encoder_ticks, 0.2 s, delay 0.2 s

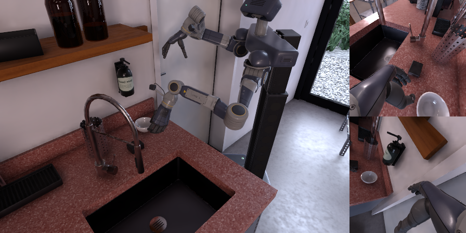R joints -2 112 -64 72 66 -110 66, 490 63 1263, 0 0 -100, 100 0 0, 96, tips 15 -12 123, 21 106 124, 4 106 125, -13 107 122, -28 104 102. L joints 60 77 -77 87 48 -83 125, 600 373 1019, 52 -34 -78, -8 -93 35, 32, tips 15 -23 124, 21 -70 125, 4 -70 125, -12 -71 122, -28 -73 109. Torso joints 602. Camera 418 1282 1705, 5 -82 -57, -100 -5 -2
2022,3322,1316,2867,2799,800,2802,96,15,-12,123,21,106,124,4,106,125,-13,107,122,-28,104,102,2732,2921,1167,3043,2595,1109,3468,32,15,-23,124,21,-70,125,4,-70,125,-12,-71,122,-28,-73,109,602

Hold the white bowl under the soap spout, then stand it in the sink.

2022,3322,1316,2866,2799,800,2801,96,15,-12,123,21,106,124,4,106,125,-13,107,122,-28,104,102,2675,2930,1181,2976,2611,1137,3414,32,15,-24,125,21,-70,125,4,-70,125,-12,-71,122,-27,-73,109,602
